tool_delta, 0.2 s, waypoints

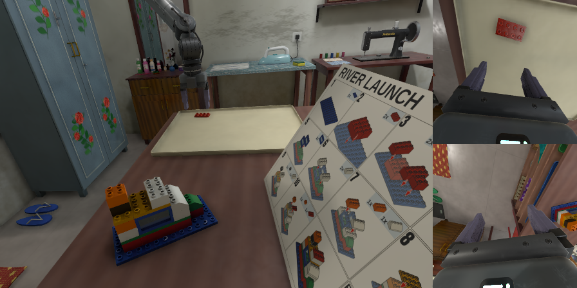R -483 139 384, 0 100 0, 94 0 35, 94. L -101 274 901, 0 100 0, 99 0 -14, 75. Base. Camera 351, -4 45 89, 100 9 0

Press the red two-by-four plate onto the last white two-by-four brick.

R500500500500500500500 L545499511500500506500 B500500500
